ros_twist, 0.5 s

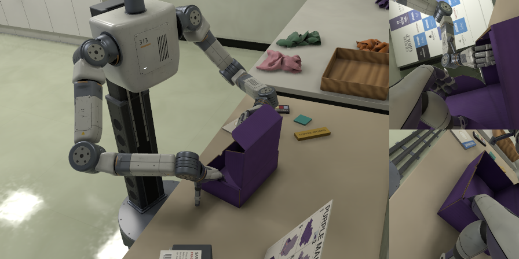R 488 -136 16, 6 -1 -100, -18 98 -2, 96, tips 15 -12 123, 21 106 124, 2 110 124, -13 107 122, -28 102 103. L 531 61 154, 75 -60 -27, 54 80 -26, 53, tips 13 -11 125, 21 -78 126, 4 -79 126, -13 -79 121, -28 -81 109. Base. Camera 1185 -813 964, -60 56 -57, 71 70 -7

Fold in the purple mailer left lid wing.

right_twist: {linear: {x: 0.000, y: 0.000, z: 0.000}, angular: {x: 0.00, y: 0.00, z: 0.00}}
right_gripper: {position: 0.096}
right_thumb: {thumb_x: 0.000, thumb_y: 0.000, thumb_z: 0.000}
right_index: {index_x: 0.000, index_y: 0.000, index_z: 0.000}
right_middle: {middle_x: 0.006, middle_y: -0.007, middle_z: 0.004}
right_ring: {ring_x: 0.000, ring_y: 0.000, ring_z: 0.000}
right_little: {little_x: 0.000, little_y: 0.000, little_z: 0.000}
left_twist: {linear: {x: 0.036, y: -0.007, z: -0.002}, angular: {x: 0.00, y: 0.00, z: 0.00}}
left_gripper: {position: 0.045}
left_thumb: {thumb_x: 0.001, thumb_y: -0.012, thumb_z: -0.001}
left_index: {index_x: 0.000, index_y: 0.000, index_z: 0.000}
left_middle: {middle_x: 0.000, middle_y: 0.000, middle_z: 0.000}
left_ring: {ring_x: 0.000, ring_y: 0.000, ring_z: 0.000}
left_little: {little_x: 0.000, little_y: 0.000, little_z: 0.000}
cmd_vel: {linear: {x: 0.000, y: 0.000}, angular: {z: 0.000}}
